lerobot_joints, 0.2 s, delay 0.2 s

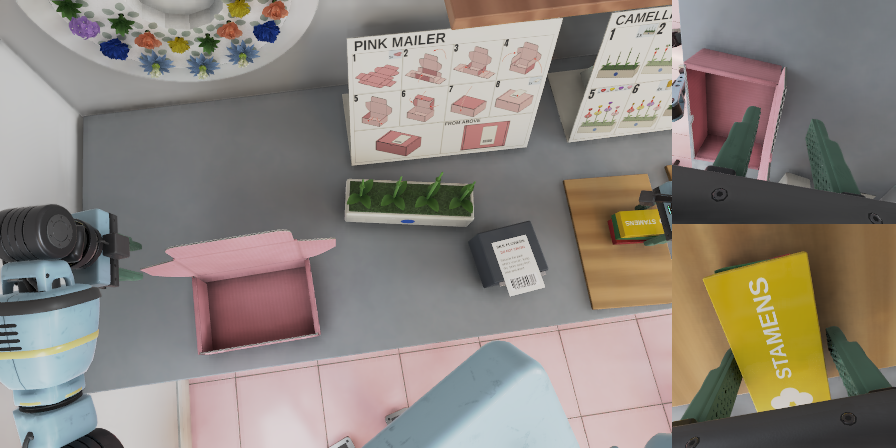R joints 107 86 -119 61 108 -61 -98, 318 -741 37, -2 1 -100, 93 -38 -2, 70. L joints 105 21 -56 48 73 -106 -84, 651 236 250, -5 -17 -98, 96 -29 0, 41. Torso joints 437. Base. Camera 369 -1 1015, 24 -12 -96, -43 -90 0
{"right_j1.pos": 106.7, "right_j2.pos": 85.9, "right_j3.pos": -118.6, "right_j4.pos": 60.6, "right_j5.pos": 108.4, "right_j6.pos": -60.6, "right_j7.pos": -98.1, "right_grip.pos": 64, "left_j1.pos": 104.6, "left_j2.pos": 21.3, "left_j3.pos": -55.8, "left_j4.pos": 48.0, "left_j5.pos": 73.0, "left_j6.pos": -105.8, "left_j7.pos": -83.8, "left_grip.pos": 37, "t1.pos": 436.8, "forward.pos": 0.0, "left.pos": 0.0, "turn_left.pos": 0.0}

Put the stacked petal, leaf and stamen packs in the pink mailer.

{"right_j1.pos": 102.3, "right_j2.pos": 83.0, "right_j3.pos": -119.8, "right_j4.pos": 55.7, "right_j5.pos": 114.4, "right_j6.pos": -57.6, "right_j7.pos": -102.2, "right_grip.pos": 63, "left_j1.pos": 104.7, "left_j2.pos": 21.2, "left_j3.pos": -55.8, "left_j4.pos": 47.9, "left_j5.pos": 73.0, "left_j6.pos": -105.8, "left_j7.pos": -83.9, "left_grip.pos": 37, "t1.pos": 436.7, "forward.pos": 0.0, "left.pos": -0.1, "turn_left.pos": 0.0}
